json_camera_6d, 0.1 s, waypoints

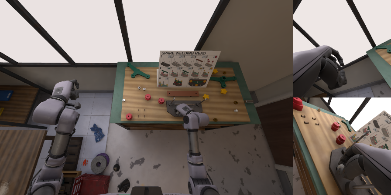R 234 117 821, 0 36 93, -50 -81 31, 7, tips 15 36 124, 21 58 124, 5 58 125, -12 43 57, -28 40 51. L -379 -40 598, -7 3 100, 19 98 -2, 4, tips 15 -32 108, 22 -60 109, 5 -44 74, -11 -40 66, -27 -38 59. Base. Head 0 69. Camera 854, 0 -36 -93
{"right": {"position": [0.234, 0.117, 0.821], "rotation": [-0.868, 0.462, -0.182, -0.497, -0.809, 0.314], "gripper": 0.007, "thumb": [0.015, 0.036, 0.124], "index": [0.021, 0.058, 0.124], "middle": [0.005, 0.058, 0.125], "ring": [-0.012, 0.043, 0.057], "little": [-0.028, 0.040, 0.051]}, "left": {"position": [-0.379, -0.040, 0.598], "rotation": [0.980, -0.185, 0.073, 0.187, 0.982, -0.018], "gripper": 0.004, "thumb": [0.015, -0.032, 0.108], "index": [0.022, -0.060, 0.109], "middle": [0.005, -0.044, 0.074], "ring": [-0.011, -0.040, 0.066], "little": [-0.027, -0.038, 0.059]}, "base": [0.000, 0.000, 0.000], "head": [0.002, 1.198]}

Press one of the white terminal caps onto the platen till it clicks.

{"right": {"position": [0.234, 0.120, 0.825], "rotation": [-0.872, 0.455, -0.180, -0.490, -0.813, 0.316], "gripper": 0.000, "thumb": [0.020, 0.070, 0.107], "index": [0.020, 0.040, 0.117], "middle": [0.005, 0.040, 0.115], "ring": [-0.012, 0.043, 0.056], "little": [-0.027, 0.039, 0.051]}, "left": {"position": [-0.379, -0.040, 0.598], "rotation": [0.980, -0.185, 0.073, 0.187, 0.982, -0.018], "gripper": 0.004, "thumb": [0.015, -0.033, 0.108], "index": [0.022, -0.060, 0.109], "middle": [0.005, -0.044, 0.074], "ring": [-0.011, -0.040, 0.065], "little": [-0.027, -0.038, 0.059]}, "base": [0.000, 0.000, 0.000], "head": [0.007, 1.197]}
